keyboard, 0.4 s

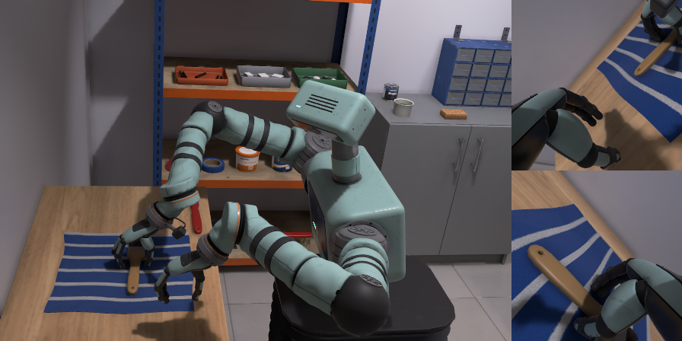R -206 834 1159, 0 100 0, -99 0 -12, 42, tips 12 12 104, 18 66 105, 3 67 106. L -84 770 974, -2 100 0, 99 2 12, 43, tips 13 -11 105, 18 -67 106, 4 -67 105. Base. Camera 850, 4 45 89, 100 -8 0

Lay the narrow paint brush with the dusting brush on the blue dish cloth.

R> r5
